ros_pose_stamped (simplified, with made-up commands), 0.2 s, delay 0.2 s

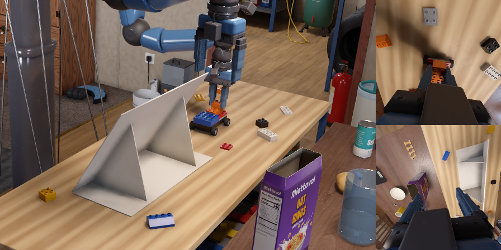R 723 -339 1256, 1 0 -100, -99 12 -1, 86. L 475 247 936, 0 0 -100, 100 -1 0, 31. Base. Camera 1262 -1551 1687, -41 82 -39, 88 47 7
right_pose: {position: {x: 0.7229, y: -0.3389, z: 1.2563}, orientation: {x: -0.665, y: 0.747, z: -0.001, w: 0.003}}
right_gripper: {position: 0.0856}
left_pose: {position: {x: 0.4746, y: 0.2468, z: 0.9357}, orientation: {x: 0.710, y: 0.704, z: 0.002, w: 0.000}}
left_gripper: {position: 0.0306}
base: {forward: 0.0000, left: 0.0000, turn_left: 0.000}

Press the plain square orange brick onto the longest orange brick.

right_pose: {position: {x: 0.7237, y: -0.3389, z: 1.2558}, orientation: {x: -0.665, y: 0.747, z: -0.001, w: 0.003}}
left_pose: {position: {x: 0.4748, y: 0.2465, z: 0.9334}, orientation: {x: 0.710, y: 0.704, z: 0.001, w: 0.000}}
left_gripper: {position: 0.0456}
base: {forward: -0.0001, left: -0.0001, turn_left: 0.000}
